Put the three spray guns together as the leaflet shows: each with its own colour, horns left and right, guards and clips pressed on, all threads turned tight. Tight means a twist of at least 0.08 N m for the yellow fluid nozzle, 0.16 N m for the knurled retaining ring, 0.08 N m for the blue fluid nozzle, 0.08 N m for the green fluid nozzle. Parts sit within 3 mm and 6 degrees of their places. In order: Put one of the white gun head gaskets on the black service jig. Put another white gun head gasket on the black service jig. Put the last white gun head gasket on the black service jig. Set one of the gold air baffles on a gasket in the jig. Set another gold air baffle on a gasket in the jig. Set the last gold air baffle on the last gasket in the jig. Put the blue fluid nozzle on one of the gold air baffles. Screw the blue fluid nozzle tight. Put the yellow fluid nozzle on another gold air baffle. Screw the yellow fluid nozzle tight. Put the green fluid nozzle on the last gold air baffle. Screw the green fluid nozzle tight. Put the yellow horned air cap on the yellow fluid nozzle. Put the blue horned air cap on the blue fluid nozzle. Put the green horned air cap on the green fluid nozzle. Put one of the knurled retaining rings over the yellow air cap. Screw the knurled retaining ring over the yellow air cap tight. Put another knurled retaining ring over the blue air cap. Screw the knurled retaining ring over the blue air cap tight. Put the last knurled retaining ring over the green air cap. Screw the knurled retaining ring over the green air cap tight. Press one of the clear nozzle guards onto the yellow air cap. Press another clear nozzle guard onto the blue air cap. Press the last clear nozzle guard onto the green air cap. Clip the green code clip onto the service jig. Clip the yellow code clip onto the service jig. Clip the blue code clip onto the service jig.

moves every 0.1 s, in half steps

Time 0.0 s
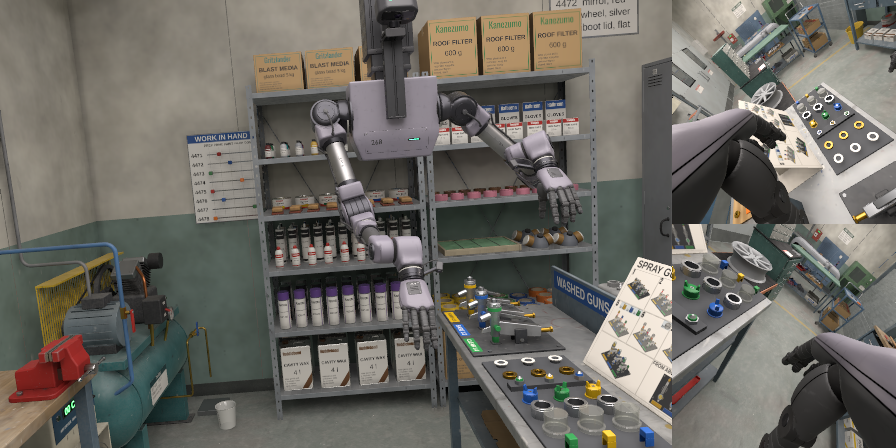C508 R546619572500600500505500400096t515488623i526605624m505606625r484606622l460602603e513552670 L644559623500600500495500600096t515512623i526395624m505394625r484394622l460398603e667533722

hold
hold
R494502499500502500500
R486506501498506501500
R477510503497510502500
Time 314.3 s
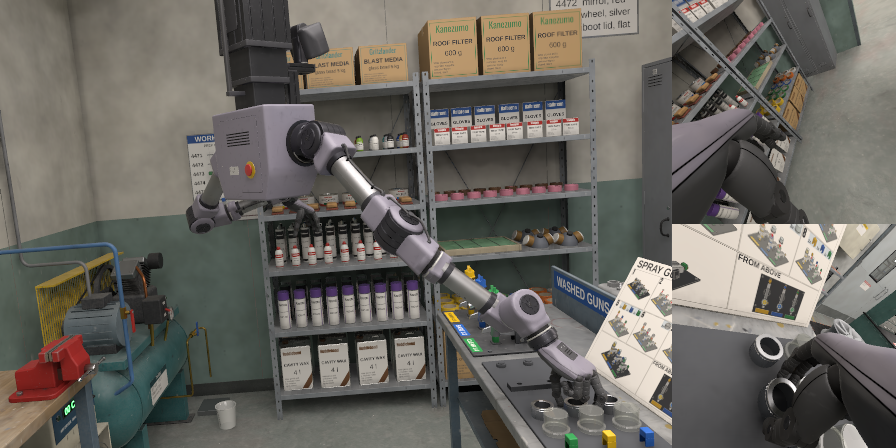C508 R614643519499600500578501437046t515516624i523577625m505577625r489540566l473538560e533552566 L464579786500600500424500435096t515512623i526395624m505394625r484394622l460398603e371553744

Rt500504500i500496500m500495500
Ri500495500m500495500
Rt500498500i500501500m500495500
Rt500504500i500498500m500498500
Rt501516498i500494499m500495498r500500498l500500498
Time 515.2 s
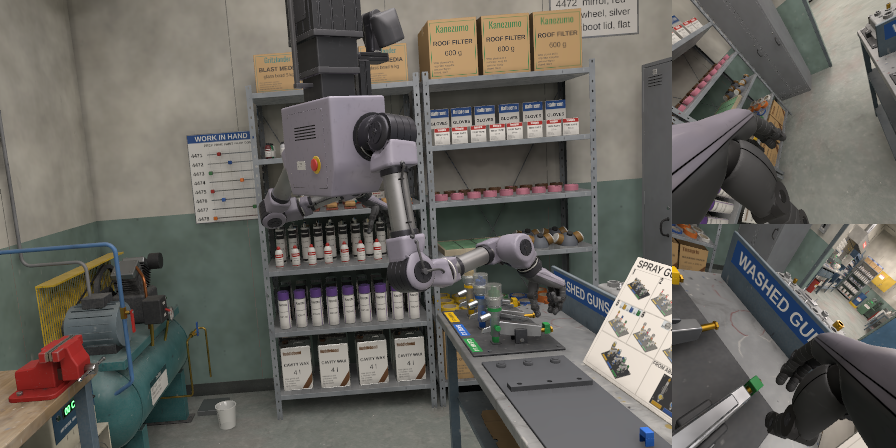C508 R636624617501600501594499533034t515522624i523571625m505571625r489540566l473538559e539579574 L537579766500600500414500448096t515512623i526395624m505394625r484394622l460398603e438553740

R498502413498538501500
R498504413500538500500
R496506414500538500500
R497506416500536500500
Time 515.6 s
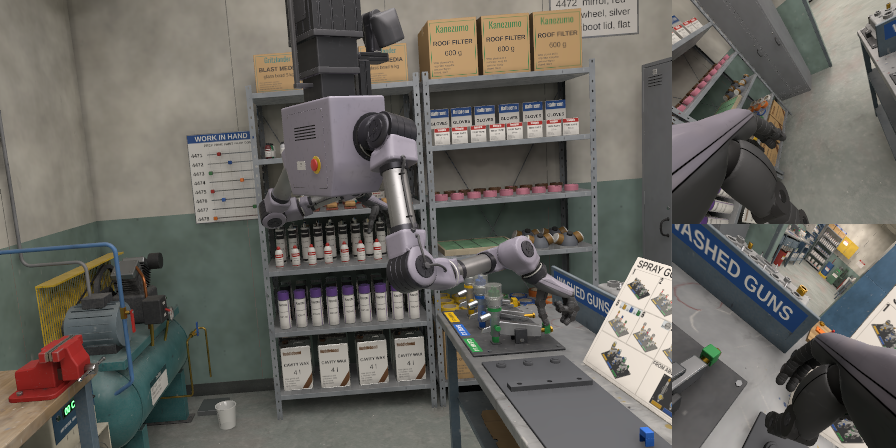C508 R636624597500600501600500505034t515522624i523571625m505571625r489540566l473538559e538574558 L537579766500600500414500448096t515512623i526395624m505394625r484394622l460398603e438553740

R497506416500536500500
R498506413497538500500
R497504416498538501500
R497504416500538500500
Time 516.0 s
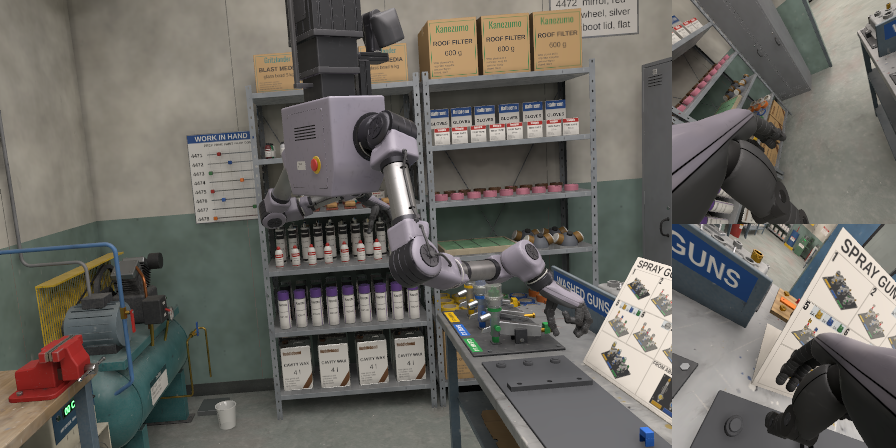C508 R635626579500600500597500477034t515522624i523571625m505571625r489540566l473538559e539566545 L537579766500600500414500448096t515512623i526395624m505394625r484394622l460398603e438553740

R498504413499538498500
R498504413500538500500
R497504416500536500500
R498504413498538501500
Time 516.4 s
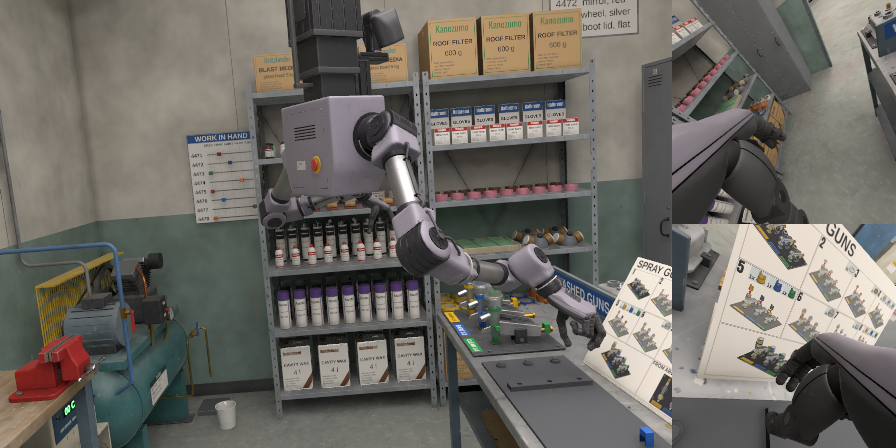C508 R635626559500600501587500451034t515522624i523571625m505571625r489540566l473538559e542557534 L537579766500600500414500448096t515512623i526395624m505394625r484394622l460398603e438553740

R496504414498538501500
R497504416500538500500
R496504414500538500500
R498504413499536498500
